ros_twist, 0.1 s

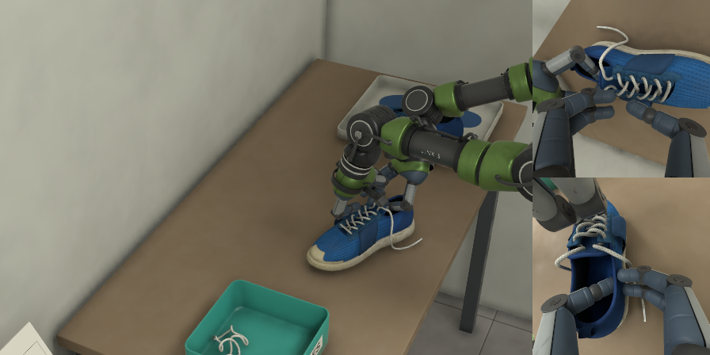R 483 16 55, 39 55 -74, 83 -56 2, 0, tips 0 -11 128, 12 4 127, -12 8 130. L 498 76 104, -2 -50 -87, 47 76 -44, 13, tips 0 15 127, 12 -15 129, -12 -15 129. Base. Camera 23 1438 1213, 37 -72 -59, -89 -45 -1

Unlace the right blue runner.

right_twist: {linear: {x: 0.000, y: 0.000, z: 0.000}, angular: {x: 0.00, y: 0.00, z: 0.00}}
right_gripper: {position: 0.000}
right_thumb: {thumb_x: 0.000, thumb_y: 0.000, thumb_z: 0.000}
right_index: {index_x: 0.000, index_y: 0.000, index_z: 0.000}
right_middle: {middle_x: 0.000, middle_y: 0.000, middle_z: 0.000}
left_twist: {linear: {x: -0.005, y: -0.030, z: -0.050}, angular: {x: 0.00, y: 0.00, z: 0.00}}
left_gripper: {position: 0.005}
left_thumb: {thumb_x: 0.000, thumb_y: 0.119, thumb_z: 0.080}
left_index: {index_x: 0.000, index_y: -0.100, index_z: 0.051}
left_middle: {middle_x: 0.000, middle_y: -0.096, middle_z: 0.050}
cmd_vel: {linear: {x: 0.000, y: 0.000}, angular: {z: 0.00}}
